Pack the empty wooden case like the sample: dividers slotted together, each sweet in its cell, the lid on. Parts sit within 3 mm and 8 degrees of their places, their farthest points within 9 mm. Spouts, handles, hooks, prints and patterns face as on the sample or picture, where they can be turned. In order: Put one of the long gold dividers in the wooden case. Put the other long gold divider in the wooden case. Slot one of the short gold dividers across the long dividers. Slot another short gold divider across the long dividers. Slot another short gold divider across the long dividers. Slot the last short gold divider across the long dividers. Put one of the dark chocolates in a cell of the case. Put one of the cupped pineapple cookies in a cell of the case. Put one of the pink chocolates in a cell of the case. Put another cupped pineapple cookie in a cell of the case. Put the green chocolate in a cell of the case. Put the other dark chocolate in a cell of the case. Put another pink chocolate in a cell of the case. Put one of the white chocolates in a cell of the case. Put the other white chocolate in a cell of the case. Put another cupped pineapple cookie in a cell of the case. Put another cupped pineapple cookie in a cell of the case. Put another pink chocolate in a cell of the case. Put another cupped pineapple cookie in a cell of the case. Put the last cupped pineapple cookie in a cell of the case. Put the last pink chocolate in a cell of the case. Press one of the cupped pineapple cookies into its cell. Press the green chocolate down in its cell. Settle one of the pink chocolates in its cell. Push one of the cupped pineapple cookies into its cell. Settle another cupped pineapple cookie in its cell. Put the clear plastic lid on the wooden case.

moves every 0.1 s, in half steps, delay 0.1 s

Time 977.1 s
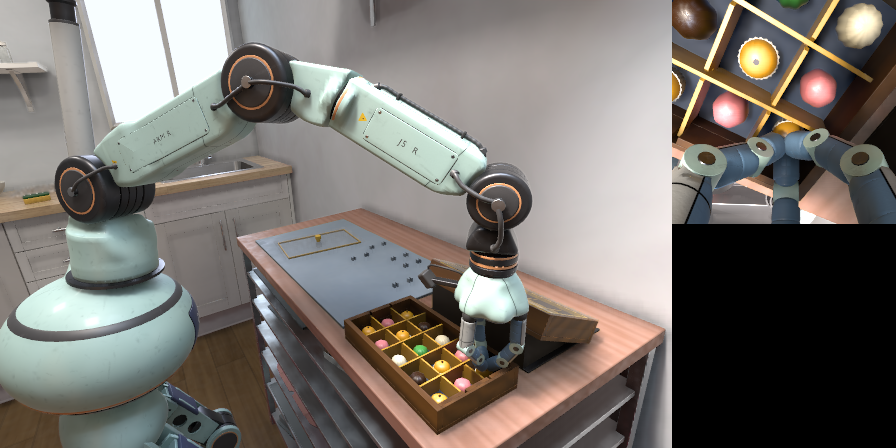C519 R553598362500600500588500547000t500493646i508504646m494505647e480497390

R500476500
R500480500
R500488500
hold
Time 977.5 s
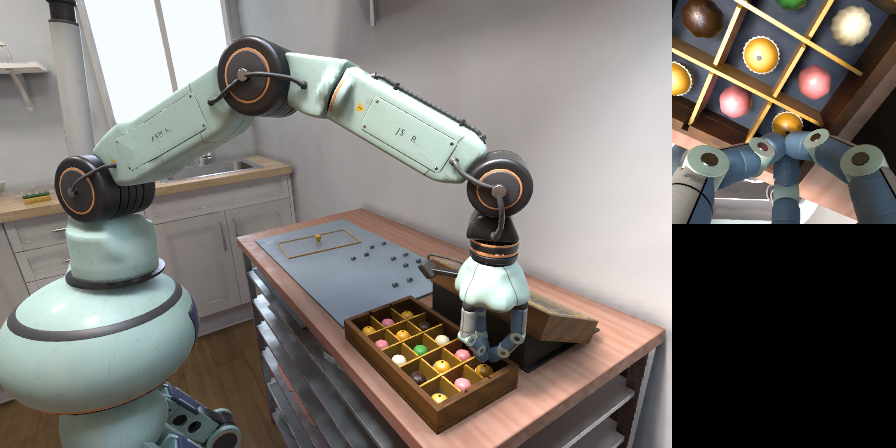C519 R553594362500600500588500547000t500493646i508504646m494505647e479495390

R500498500
hold
hold
R500500500500496500500
R500500500500492500500
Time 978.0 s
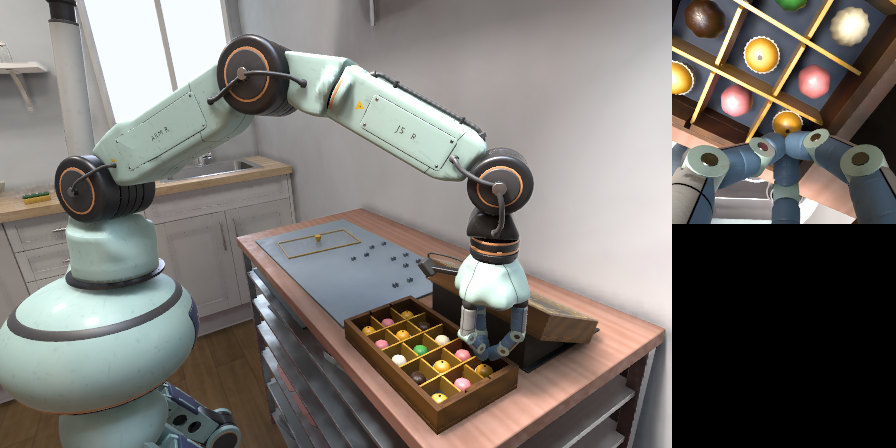C519 R553593362500600500588500548000t500493646i508504646m494505647e479495390

R502500500500484500500
R502502500500478500500
R502502502500476500500
R502500502500476500500
